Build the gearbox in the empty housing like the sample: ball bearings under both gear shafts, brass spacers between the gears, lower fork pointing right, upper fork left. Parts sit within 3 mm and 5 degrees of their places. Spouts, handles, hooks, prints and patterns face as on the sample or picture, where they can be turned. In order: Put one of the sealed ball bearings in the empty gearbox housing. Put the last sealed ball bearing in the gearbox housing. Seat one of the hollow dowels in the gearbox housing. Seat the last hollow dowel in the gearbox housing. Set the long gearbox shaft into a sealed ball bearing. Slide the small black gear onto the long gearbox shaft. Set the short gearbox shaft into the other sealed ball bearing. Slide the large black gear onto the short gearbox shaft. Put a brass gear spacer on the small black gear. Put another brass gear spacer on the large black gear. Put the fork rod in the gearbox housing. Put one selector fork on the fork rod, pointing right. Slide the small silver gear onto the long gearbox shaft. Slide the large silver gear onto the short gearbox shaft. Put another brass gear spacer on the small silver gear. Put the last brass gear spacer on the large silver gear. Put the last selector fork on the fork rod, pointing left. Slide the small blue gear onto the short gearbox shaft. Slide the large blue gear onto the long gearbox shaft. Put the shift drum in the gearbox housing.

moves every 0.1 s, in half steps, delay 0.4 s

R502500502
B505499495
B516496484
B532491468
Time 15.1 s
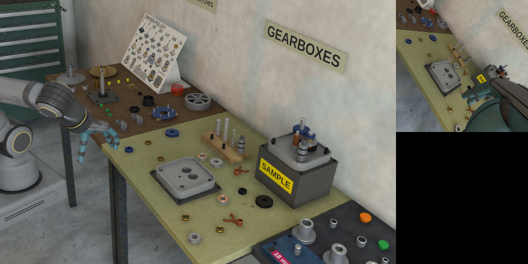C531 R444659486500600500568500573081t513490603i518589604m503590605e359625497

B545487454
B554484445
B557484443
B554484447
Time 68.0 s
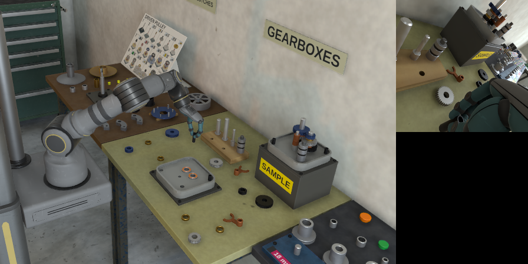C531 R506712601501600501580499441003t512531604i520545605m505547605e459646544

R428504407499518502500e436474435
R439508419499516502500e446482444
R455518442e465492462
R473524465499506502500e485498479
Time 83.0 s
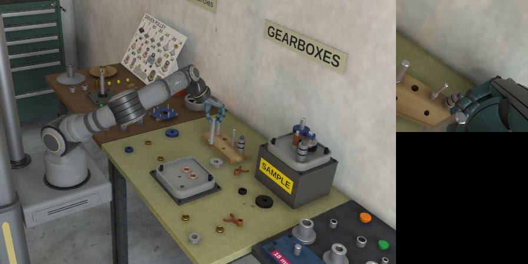C531 R523697601501600501598499521010t513528605i521551606m506551605e456648526

R448504417
R463512443
R477520464
R490518484
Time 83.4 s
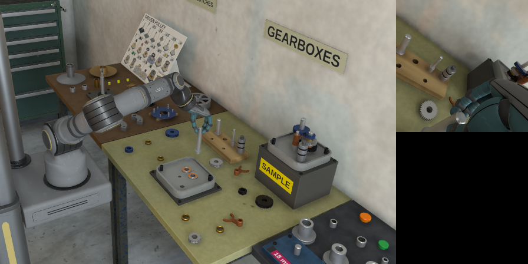C531 R511696582500600501598499521010t513528605i521551606m506551605e442644508

hold
hold
hold
hold
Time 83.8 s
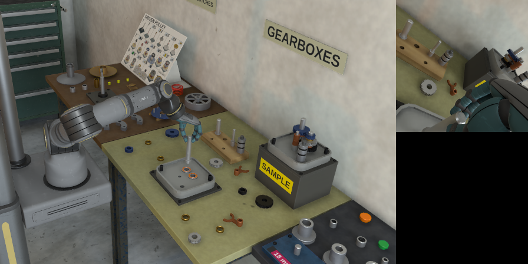C531 R503698570500600501598500521010t513528605i521551606m506551605e432646498

hold
hold
hold
R502500501
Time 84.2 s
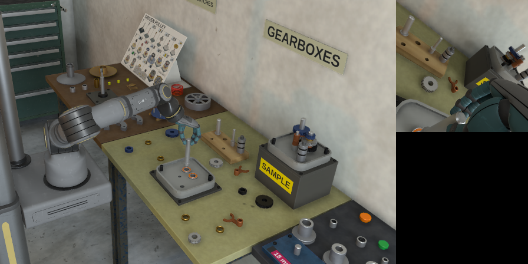C531 R503700570500600500598500521010t513528605i521551606m506551605e432647498

hold
hold
R501498502
hold
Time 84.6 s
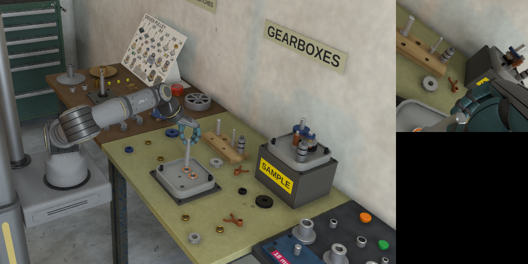C531 R503700570500600500598500521010t513528605i521551606m506551605e432647498

R500504500501500498500
R498514499503500497500
R499522498
R500520500
R500516500
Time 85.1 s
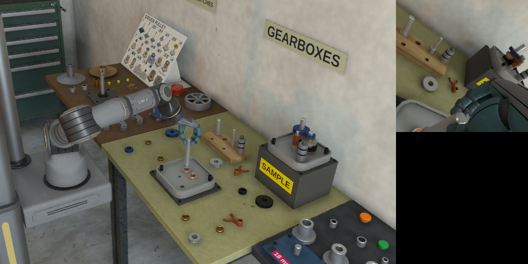C531 R503700570500600500598500521010t513528605i521551606m506551605e432646498

R500512500
R500510500
R502508501
R502506501
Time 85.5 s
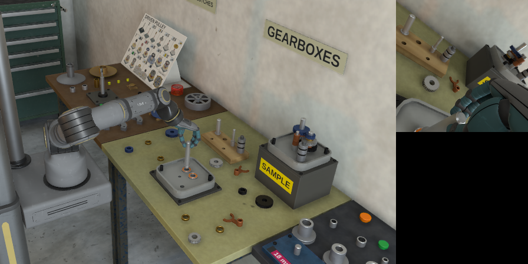C531 R503703570501600502598498521010t513528605i521551606m506551605e431647497

hold
R500502500
hold
hold
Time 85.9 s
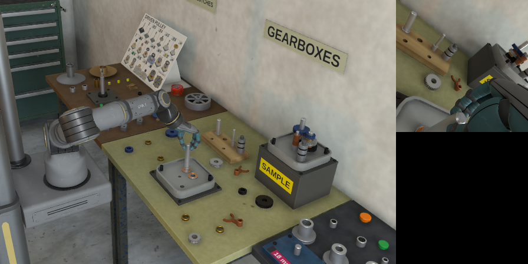C531 R502705570501600502598498521010t513528605i521551606m506550605e432647497

R502502501t501506498i499496499m500497499
Rt500501500i500499500m500499500
Rt500499500i500501500m500501500
Rt500499500i500502500m500502500
Rt500498500i500503500m500503500
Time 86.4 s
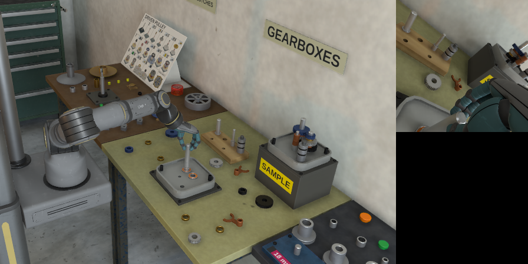C531 R502705570501600502598498521010t513528605i521551606m506550605e432647497

Rt500498500i500503500m500503500
Rt500492500i500508500m500508500
Rt500489499i499510499m500511500
Rm500508500
Rt500495500
hold
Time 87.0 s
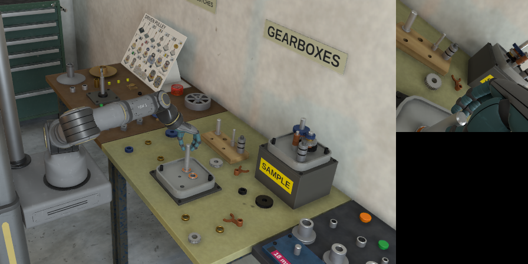C531 R502706570501600502598498521017t512525605i521554606m506554605e432647498

hold
R500492500
R500480500
R502468501498500501500
R506462502
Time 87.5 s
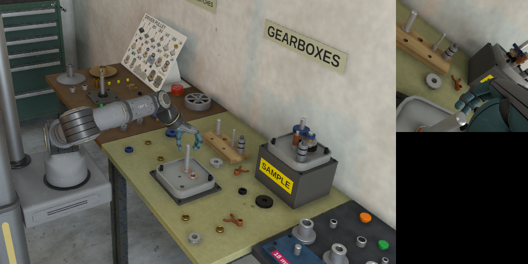C531 R502706570501600502598498521036t512515605i520564605m506563605e432647498

R513468504497500503500
R523478507
R531490509e525502514
R533498510e528504513
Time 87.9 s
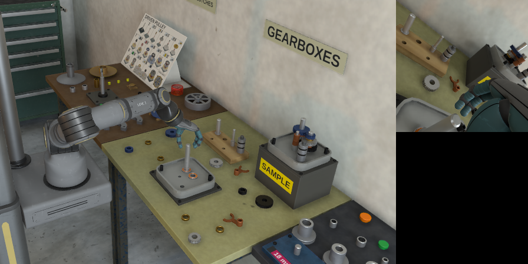C531 R502702570501600501598499521036t512515605i520564605m506563605e431647498

R525504508e522504511
R515504505e511502505
R506506502
R502510501
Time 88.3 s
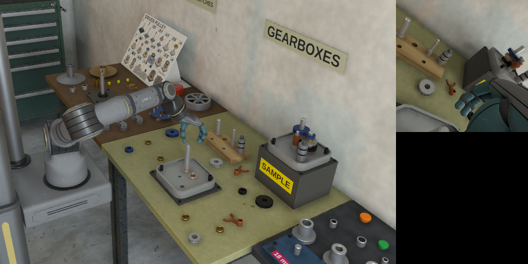C531 R506698571500600500598500521036t512515605i520564605m506563605e433646500

R500514500
R500518500
R500518500
R500522500
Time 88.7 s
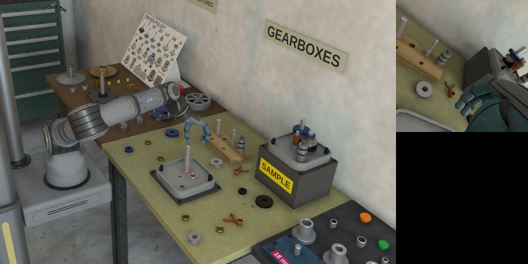C531 R509699571500600500598500521036t512515605i520564605m506563605e436646501

R502524501
R502526501t501500499
R502524501
Rt501501500
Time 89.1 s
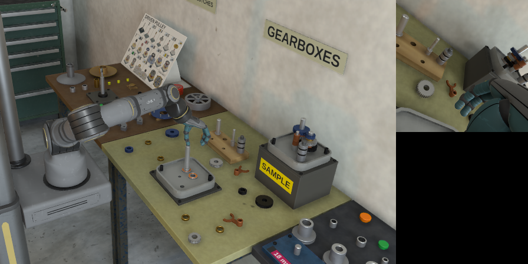C531 R509701571500600500598500521036t512515605i520564605m506563605e436647501

R502518501
R502508501
R502502499
R502502499t502501501
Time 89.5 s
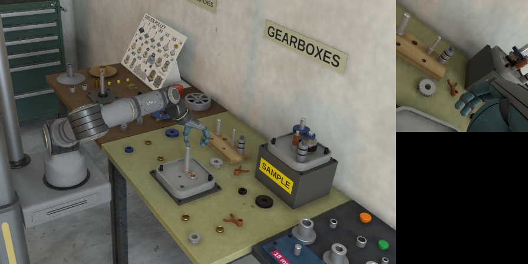C531 R509702572499600500598501521036t512514603i520564605m506563605e437647501

Rt502501501
hold
hold
R504490499t501500500i500501500m499502500
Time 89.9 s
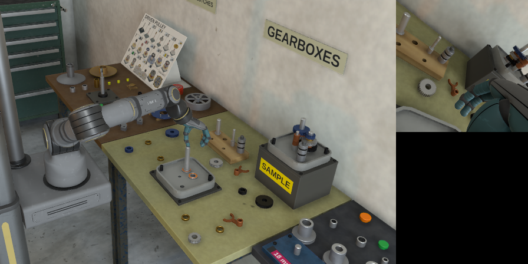C531 R509702572498600500598501521036t512515604i520564605m506563605e437647501

R512480495
R534482485m500501500
R556498473502500499500t499499500e520522496
R578526463506500500500e533540493
R593548455510500501500e542554492
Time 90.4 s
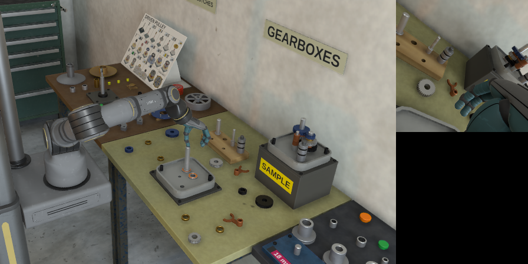C531 R509702571499600500598501521036t513515605i520564605m506563605e437647501

R602564452514500502500e546564493
R607570449516500503500e549574496
R608572447518500503500e549580502
R606570446520500504500e550588509
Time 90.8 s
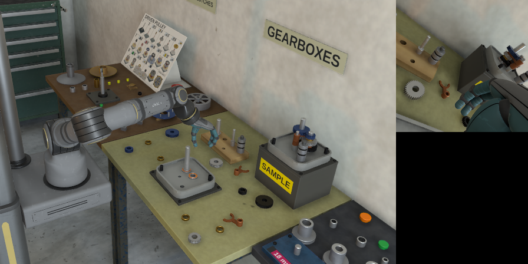C531 R517701568500600502598500521038t513514605i520565605m506565605e439650501

R594568451520500504500e544586513
R581564460520500504500e538580518
R556556473515502500500e527564514
R534546483510502501500e515542511
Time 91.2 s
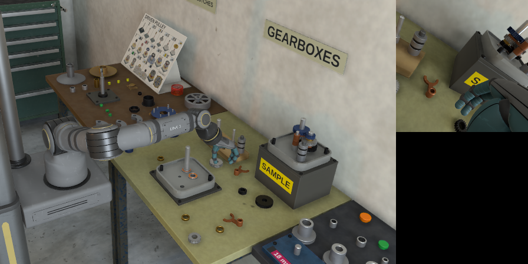C531 R535712559497599511598500521038t513514605i520565605m506565605e448662500

R513528491
R505512497
hold
hold
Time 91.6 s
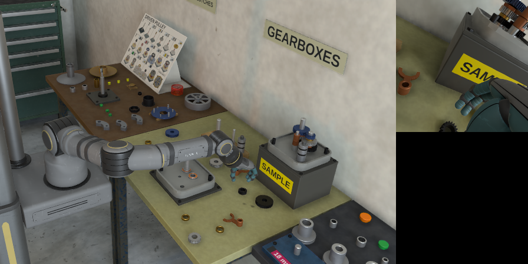C531 R550724552494597522598501522038t513514605i520565605m506565605e455676503

hold
R499510502
R499522502
R499530502
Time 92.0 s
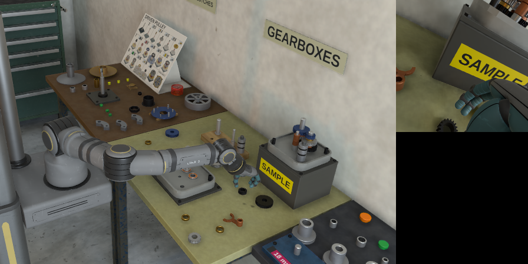C531 R552727551494597524598501521038t513514605i520565605m506565605e456679504

R500528500
R500520500
R500514500
hold
hold
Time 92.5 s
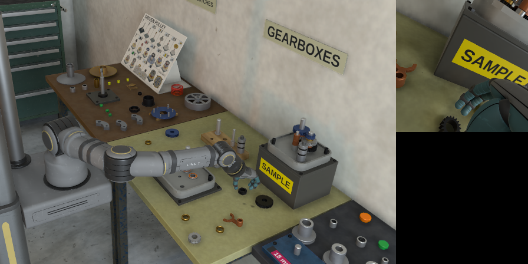C531 R552730551494597524598501521038t513514605i520565605m506565605e456680504

hold
Rt500505500i500496500m500495500
hold
Rt500505500i500496500
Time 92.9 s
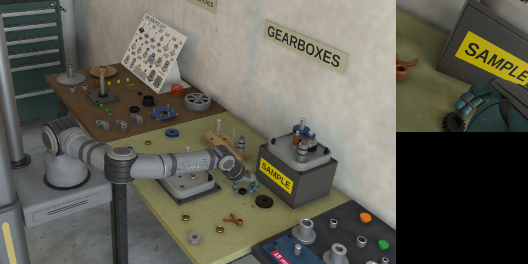C531 R552733551495597524598500521038t513514605i520565605m506565605e456681504

Rt500505500i500496500m500495500
Rt500505500i500496501
Rt500505500m500495501
Rt500505500i500496500m500495500
Rt500499500i500494500m499500500
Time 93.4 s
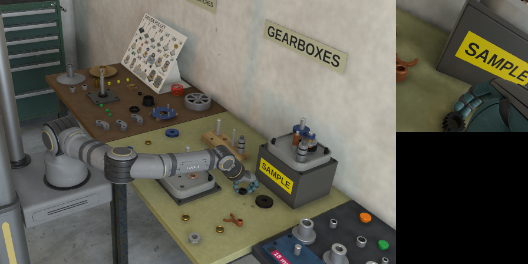C531 R552733551494597524598500521029t513519605i520560605m506560605e456681504

Ri500493500
Rt500506498i500498499m499497499
R500502500t501510498m500496499
hold
